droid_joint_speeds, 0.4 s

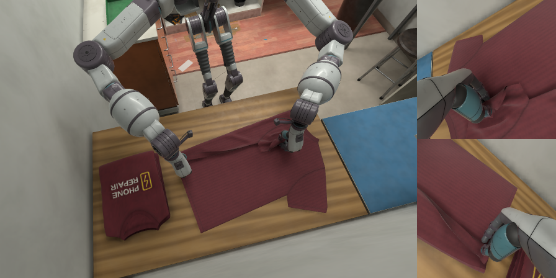R joints 100 67 -84 91 -102 70 -155, 696 -473 835, -44 0 -90, 90 1 -44, 5, tips 21 46 153, 30 71 155, 6 71 155. L joints 94 23 -72 82 59 -88 54, 781 8 835, -45 0 -89, -89 0 45, 6, tips 21 -45 153, 30 -71 154, 6 -71 154. Torso joints 432. Base. Camera 1040 -431 1801, -39 11 -92, 38 92 -5

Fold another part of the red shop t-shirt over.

[-0.04, 0.09, 0.02, 0.14, -0.14, -0.21, 0.10, 0.76, 0.000, -0.024, -0.001, 0.000, 0.024, -0.001, 0.000, 0.023, -0.001, 0.01, 0.07, -0.07, 0.16, -0.18, 0.11, 0.13, 0.77, -0.001, 0.019, 0.000, 0.000, -0.023, 0.000, 0.000, -0.023, -0.002, -0.001, 0.000, 0.000, 0.000]
